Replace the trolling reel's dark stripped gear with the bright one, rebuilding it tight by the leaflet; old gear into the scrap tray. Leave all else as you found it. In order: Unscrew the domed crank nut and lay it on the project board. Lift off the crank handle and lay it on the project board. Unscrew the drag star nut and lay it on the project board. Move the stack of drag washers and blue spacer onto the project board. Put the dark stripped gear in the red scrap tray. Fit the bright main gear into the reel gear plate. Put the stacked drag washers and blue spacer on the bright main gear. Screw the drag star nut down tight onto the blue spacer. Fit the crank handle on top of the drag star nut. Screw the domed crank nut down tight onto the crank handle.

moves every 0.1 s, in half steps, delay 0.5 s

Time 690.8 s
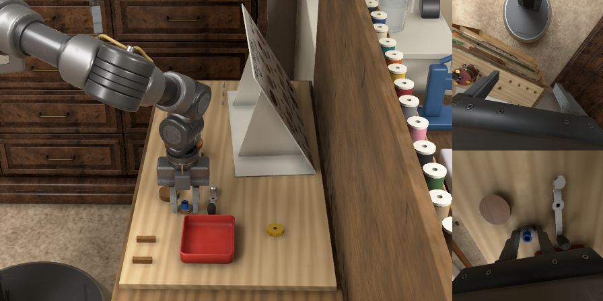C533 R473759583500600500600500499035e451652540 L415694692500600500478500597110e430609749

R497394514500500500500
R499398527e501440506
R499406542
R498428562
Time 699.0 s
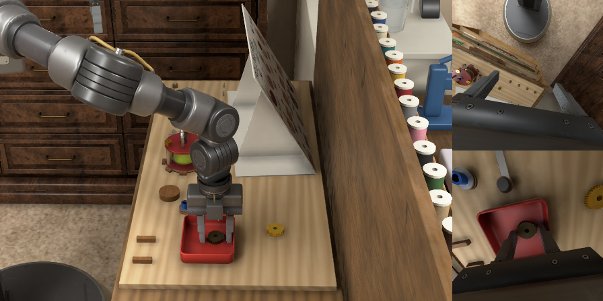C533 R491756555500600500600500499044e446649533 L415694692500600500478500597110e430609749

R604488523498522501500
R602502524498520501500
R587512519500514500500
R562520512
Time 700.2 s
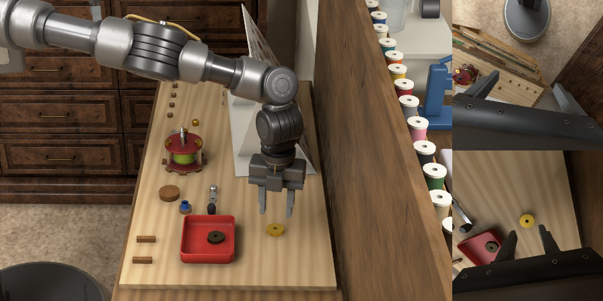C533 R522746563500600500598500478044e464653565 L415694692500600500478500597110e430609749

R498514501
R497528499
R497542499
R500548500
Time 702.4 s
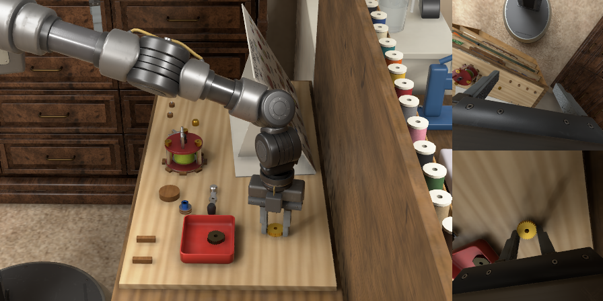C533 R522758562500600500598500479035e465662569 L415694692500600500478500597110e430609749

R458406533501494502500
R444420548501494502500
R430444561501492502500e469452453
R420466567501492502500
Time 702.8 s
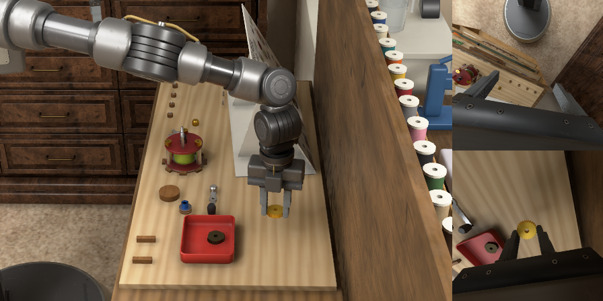C533 R521741564501600500598499480034e463648560 L415694692500600500478500597110e430609749

R416486573501492502500
R416496578501492502500
R420500582501492502500e499484503
R424502585501492502500e509478520
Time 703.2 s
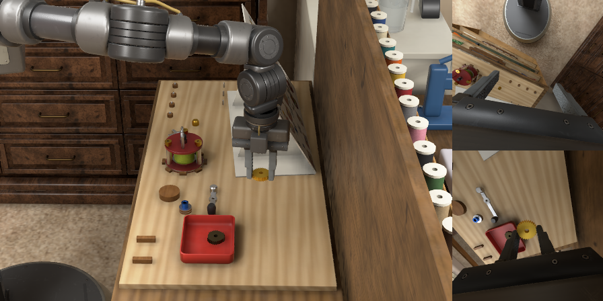C533 R510724572501600500599500485034e457635550 L415694692500600500478500597110e430609749

R428500590501492502500e517482534
R431500593501492502500
R437500597501494502500
R443502594501494502500
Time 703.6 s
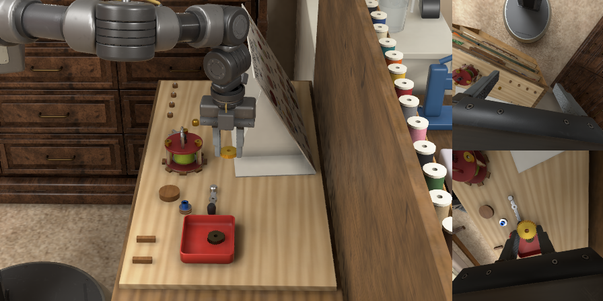C533 R494722587501600500600499490034e454632546 L415694692500600500478500597110e430609749

R452506586500494500500
R462510573
R472516551
R484520529
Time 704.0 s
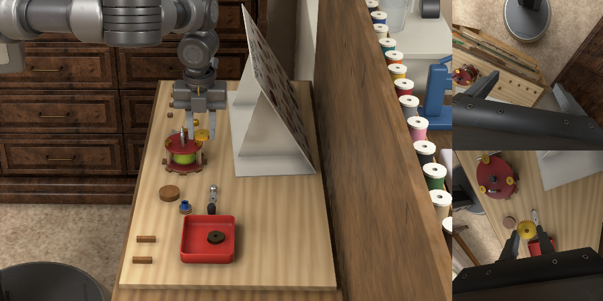C533 R480722606500600500600500496034e458630554 L414694692500600500478500597110e430609749

R494516511501498502500
hold
hold
hold
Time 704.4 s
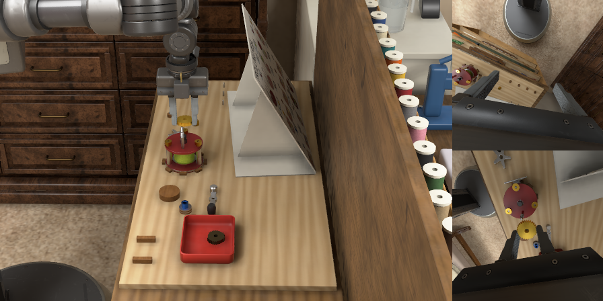C533 R471724621500600500600500498034e464631566 L415694692500600500478500597110e430609749

R498498501
R498500501
R500504500
R499510498
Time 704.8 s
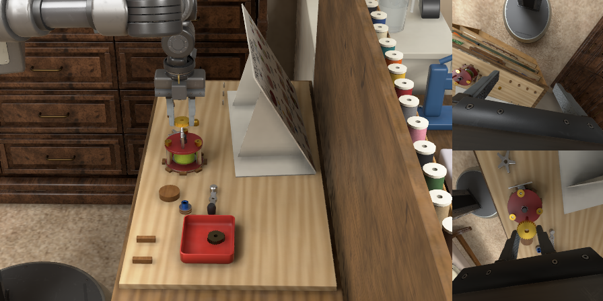C533 R471727622499600500600501499034e464633567 L415694692500600500478500597110e430609749

R499512498
R500512500
R500510500
R500510500
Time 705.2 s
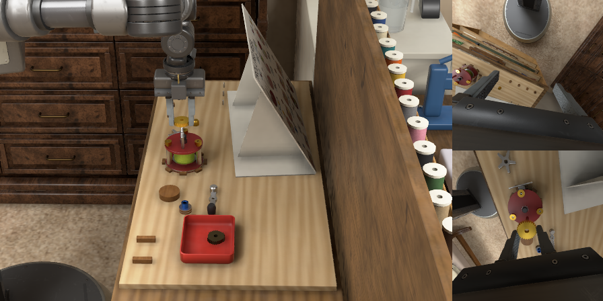C533 R470727622499600500600500499034e465633567 L415694692500600500478500597110e430609749

R500510500
R498512501
R498512501
R500512500
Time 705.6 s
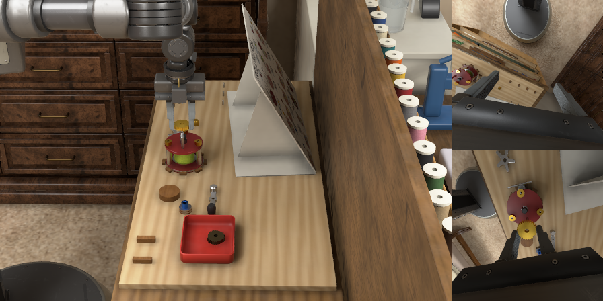C533 R471729622499600500600501499034e465635567 L415694692500600500478500597110e430609749

R500512500
R500512500
R500510500e502500504
R500510500
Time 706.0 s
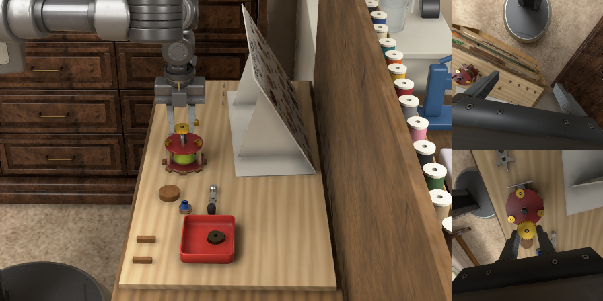C533 R470732622499600500600501499034e465636568 L415694692500600500478500597110e430609749

R500510500
R498512501
R498512501
R500512500
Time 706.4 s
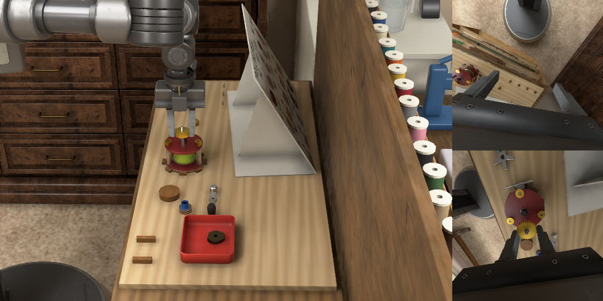C533 R471734622499600500600501499034e465638568 L415694692500600500478500597110e430609749

R500510500
R500510500
R498512501
R500512500
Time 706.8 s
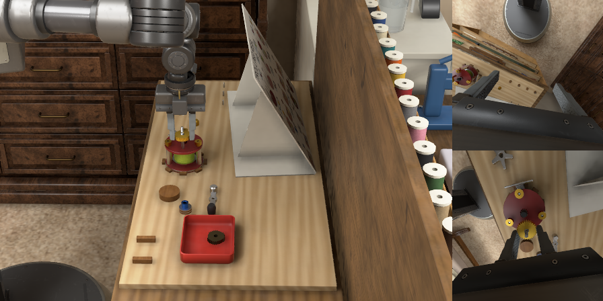C533 R470737622499600500600501499034e466639569 L415694692500600500478500597110e431609749

R500512500
R500512500
R500512500
R500510500
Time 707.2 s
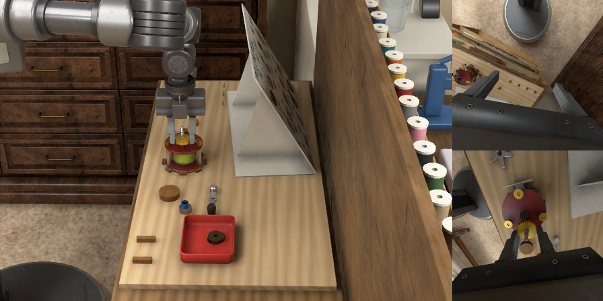C533 R470739622499600500600501499034e466641569 L415694692500600500478500597110e431609749

R498510501
R498512501
R500512500
hold
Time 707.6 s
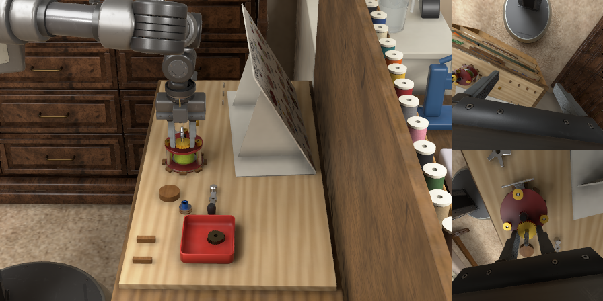C533 R471742622499600500600501499034e466643569 L415694692500600500478500597110e431609749

R500500500
hold
hold
hold
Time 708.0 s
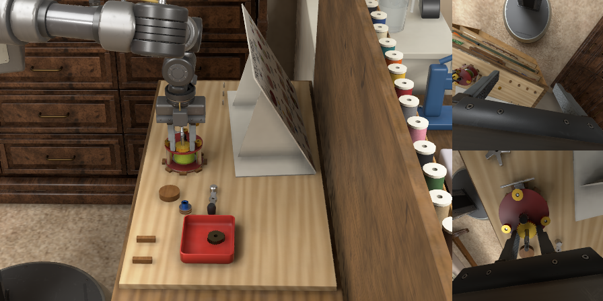C533 R470744622499600500600501499034e466644570 L414694692500600500478500597110e431609749

hold
hold
R500500500500500500510
R500500500500500500506
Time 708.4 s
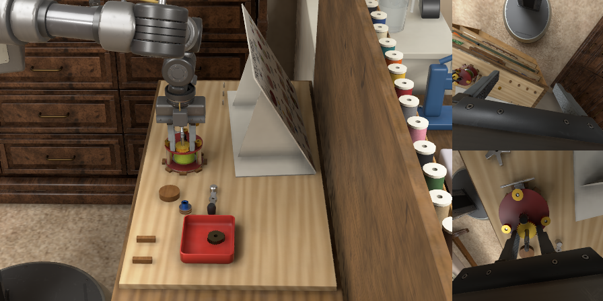C533 R470744622500600500600500499034e466644570 L415694692500600500478500597110e431609749

hold
hold
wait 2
R500492500
R500476500
